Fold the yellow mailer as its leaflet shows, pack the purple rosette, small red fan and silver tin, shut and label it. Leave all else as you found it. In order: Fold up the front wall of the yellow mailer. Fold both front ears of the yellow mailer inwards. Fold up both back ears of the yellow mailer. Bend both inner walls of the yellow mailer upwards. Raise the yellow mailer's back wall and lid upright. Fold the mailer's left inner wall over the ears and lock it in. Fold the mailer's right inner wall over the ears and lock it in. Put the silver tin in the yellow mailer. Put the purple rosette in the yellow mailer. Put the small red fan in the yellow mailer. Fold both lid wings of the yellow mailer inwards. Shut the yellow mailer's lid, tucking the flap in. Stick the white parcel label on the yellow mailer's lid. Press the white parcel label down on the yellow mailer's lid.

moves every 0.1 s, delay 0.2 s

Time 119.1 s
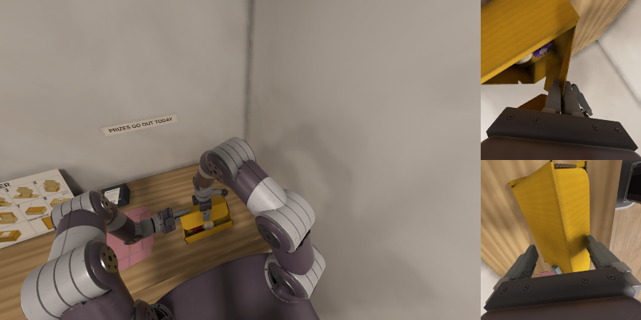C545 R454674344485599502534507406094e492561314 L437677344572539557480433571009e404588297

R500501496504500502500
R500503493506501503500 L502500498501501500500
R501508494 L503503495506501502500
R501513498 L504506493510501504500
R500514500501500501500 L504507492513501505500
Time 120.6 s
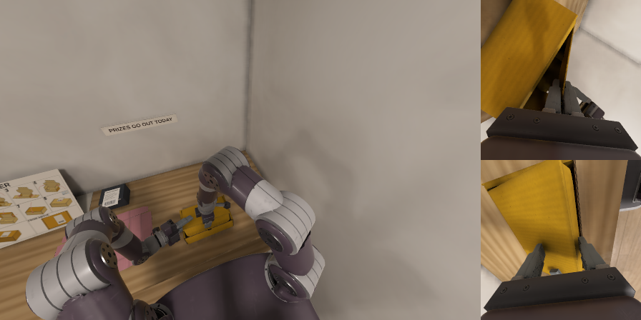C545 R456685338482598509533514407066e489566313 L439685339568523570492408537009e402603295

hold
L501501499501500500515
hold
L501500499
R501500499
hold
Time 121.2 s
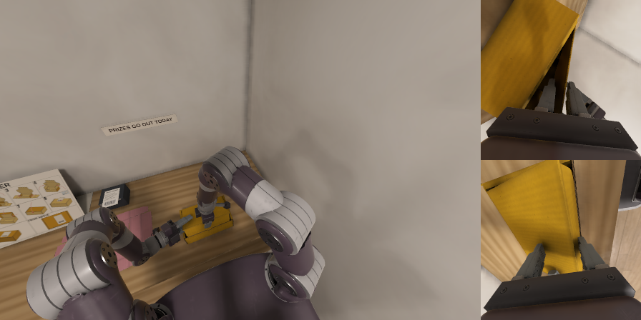C545 R456685338482598508533514407065e489566313 L439686339568522570492407537024e401604295

R501499499
R502499499
R502500499 L499497497
L487495483500500499500
L473493467500499498500
L465491460501499498500
R501500499499500499500 L464491459501499498500
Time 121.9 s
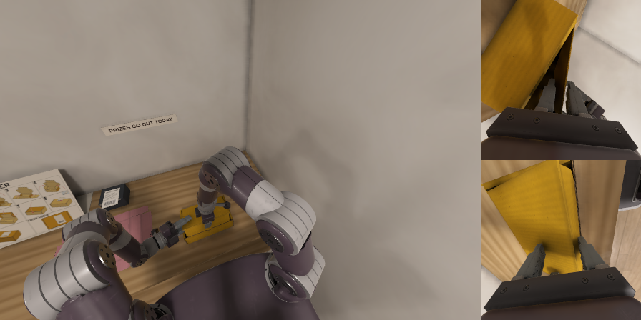C545 R456685338482598508533514407065e489566312 L436685336568522570492407537024e399604292

R502501497491499496500 L465492459501500498500
R503502496482497494500 L468493461501500498500
R503503497479496492500 L480495476500500498500
R503503498479497492500
R503506499487498495500
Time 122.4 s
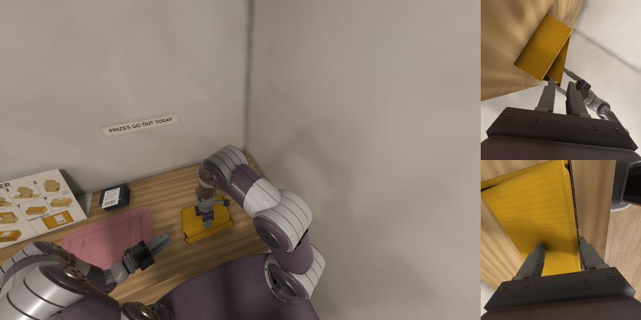C545 R456685337488599492536496407065e489570319 L416681314567518572487407535024e381602269

R502508499
R502509497501500501500
R501509497503501502500
R501509498504501502500
R501509499504501501500
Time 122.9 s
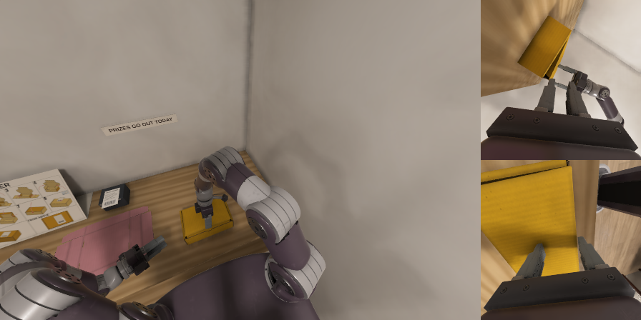C545 R457688336494597477537481409065e487574322 L416680313568518572487407535024e381602269

R502506499502500501500
hold
hold
hold
hold
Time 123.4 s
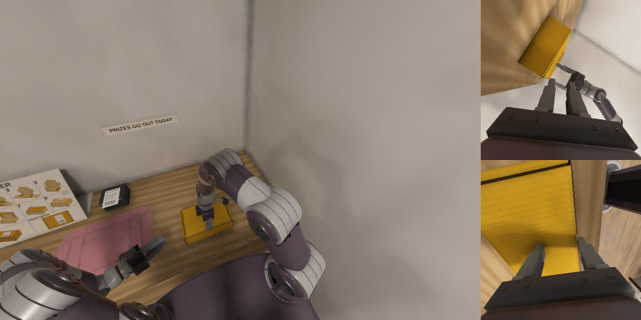C545 R457691337491598484537488408065e487575321 L416680313568517572487407535024e381602270

hold
L501499501
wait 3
R512484504499510497500 L485499521501494502506
R524466510499521495500 L469498541502488504500
R538469518500533494500 L463497549502485505500
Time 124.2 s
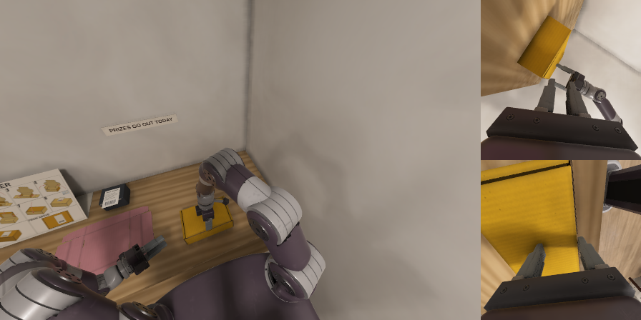C545 R457690336492598484535488407065e488572321 L415680314567518572486407535024e382602271

R549484522501543492500 L462496548502484505500
R553492523502547492500 L461496547502484504500
R553493524503548492500 L460497548501484504500
R553494524503547493500 L460497548501484505500
R553494524504547494500 L461497547502484505500
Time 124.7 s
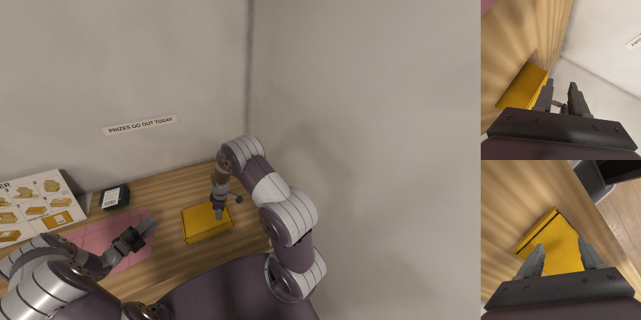C545 R480679346495599490465489407065e503562323 L395679340545519587485405528030e384602280

R554494524504548495500 L461496547502484505500
R551494523505545496500 L463496544501485505500
R533496514503528497500 L477497527500490503500
R513498505501511499500
hold
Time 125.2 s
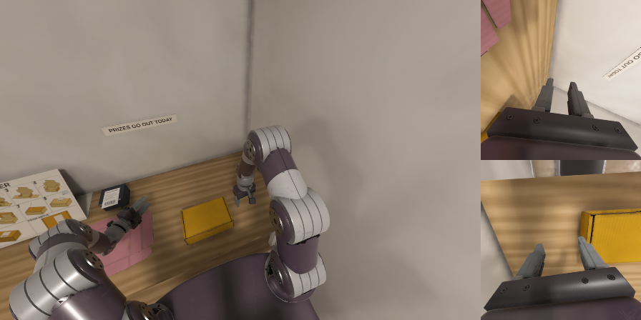C545 R504677357499600499410498457065e515559325 L376679363521520596487404523030e387605288

R500498499501500499500
hold
hold
hold
hold
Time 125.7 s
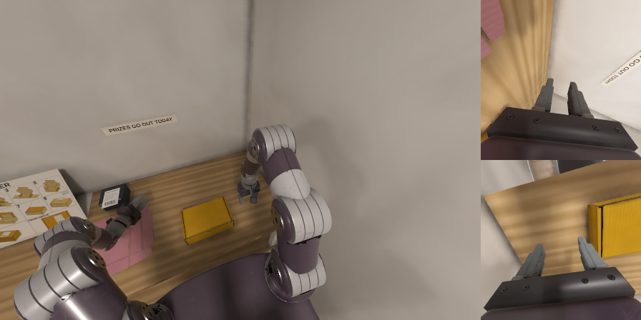C545 R507677359500600500406500466065e517559325 L374678365517520596486404523030e388605289

R502500500
L500499498
hold
hold
hold
B499502499
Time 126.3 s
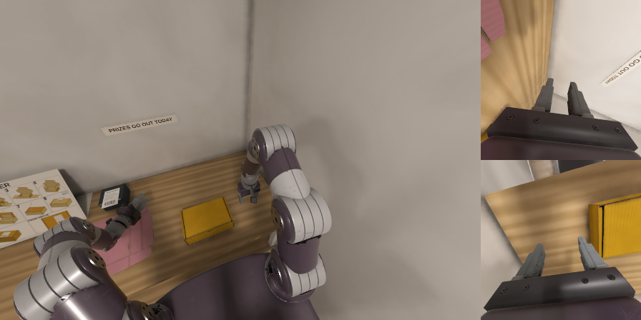C545 R507677359500600500406500466065e517559326 L374678365517520596487404523030e387605288

B497509497
B493520495
B489530492
B486539488
B484547486
B482554484
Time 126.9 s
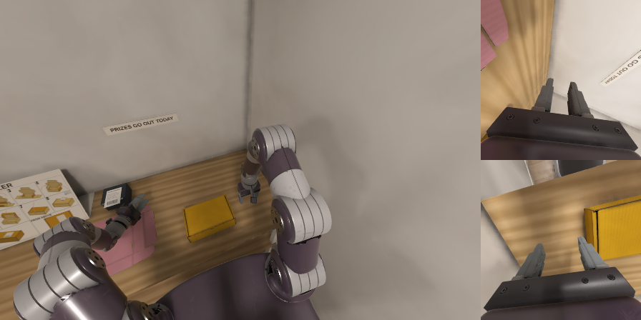C545 R507677358500600500406500466065e514559323 L373678364517520596487404523030e385605286

B480559483
B479562482
L500499499 B478564482
B478564481
B479562482
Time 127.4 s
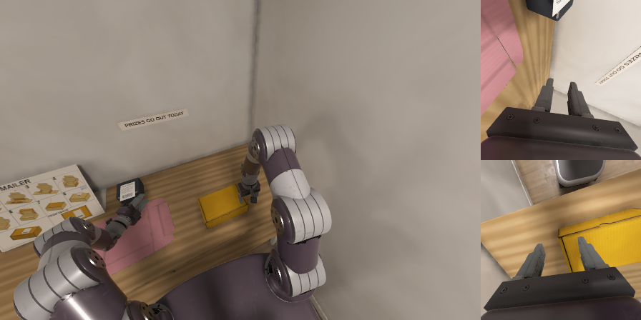C545 R507677359500600500406500466065e517559325 L373678364517520596487404523030e387605288

B480559483
B482553484
B484547486
B487538489
B490529492
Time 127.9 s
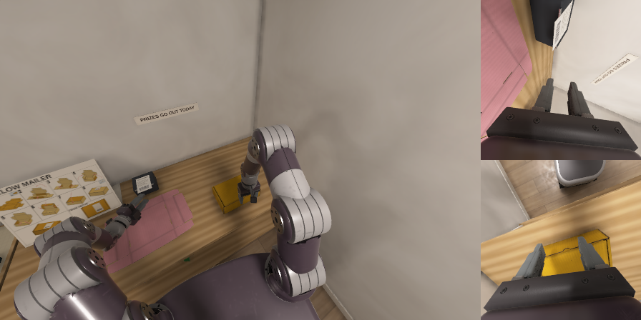C545 R508677359500600500406500466065e516559325 L374679365517520596486404522030e387605288

B493519494
B496509497
hold
hold
hold
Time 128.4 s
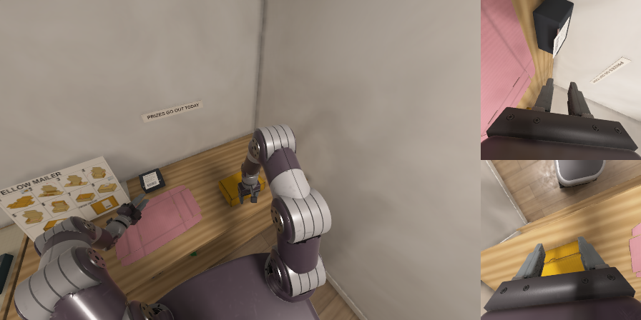C545 R508677359500600500406500466065e518559327 L374679365518520596486404522030e389605289

hold
hold
hold
hold
hold
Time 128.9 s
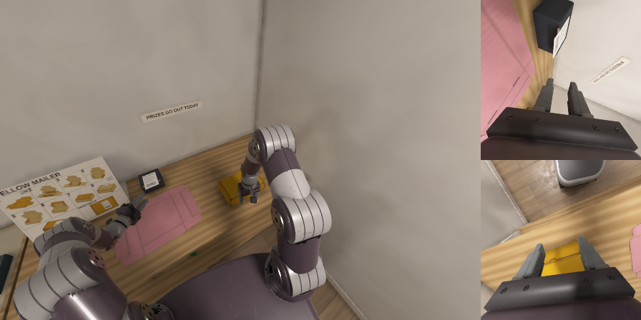C545 R507677359500600500406500466065e517559326 L374678365517520596486404523030e388605289

L493499525
L486499546500501500500
L489499536
L495499514
hold
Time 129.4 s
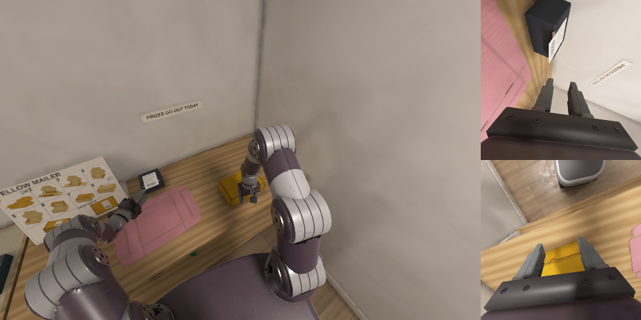C545 R507677359500600500406500466065e517559326 L371678375519520596487403523030e388610293

hold
L501498499
hold
hold
hold
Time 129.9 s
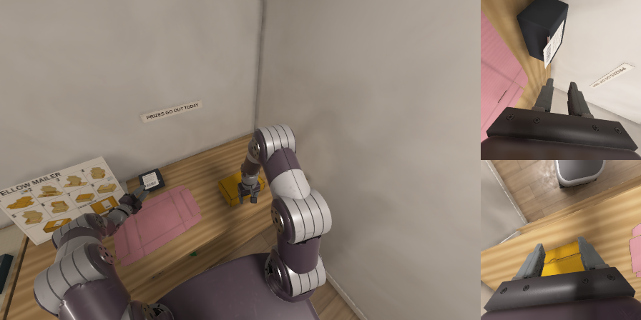C545 R507677359500600500406500466065e517559326 L369678378518520596487404523030e388611294

L496514505503499502500
L492528511506498504500
L492533515507498504500
L494527518507498504500
L499516520505498504500
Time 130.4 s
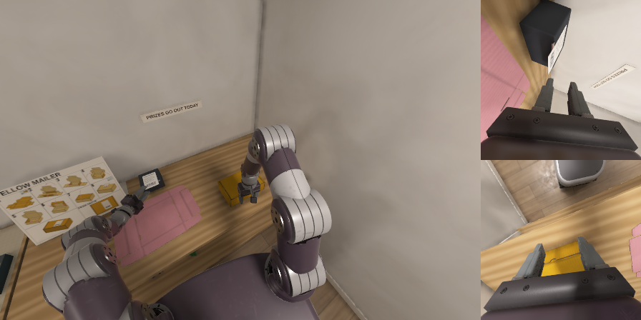C545 R507677359500600500406500466065e517559326 L367686382517516597490402517030e389627295

L503506521503499503500
L504500517
L504500513
L502499507501499500500
hold
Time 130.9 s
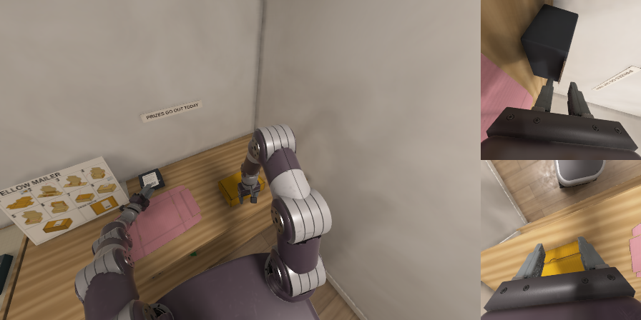C545 R507677359500600500406500466065e517559325 L367692392515510598494401511030e394642296

hold
hold
hold
R497487520503480501460 L501499499500500500470
R492474542506461502460
